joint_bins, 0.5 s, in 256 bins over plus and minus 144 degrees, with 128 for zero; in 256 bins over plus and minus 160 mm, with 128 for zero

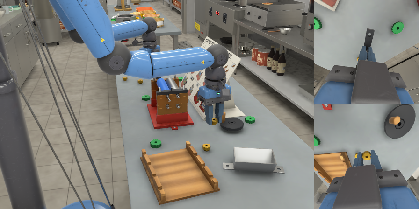R joints 7 17 74 0 -91 -96, 538 -272 87, 0 0 -100, 100 -2 0, 26. L joints 8 14 79 0 -94 -76, 520 280 95, 0 0 -100, -93 -37 0, 6. Torso joints 831. Base. Camera 15 -1095 600, 33 85 -42, 93 -38 -4

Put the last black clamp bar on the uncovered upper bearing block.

128 128 128 128 128 128 1 128 128 128 128 128 128 1 128 89 152 128
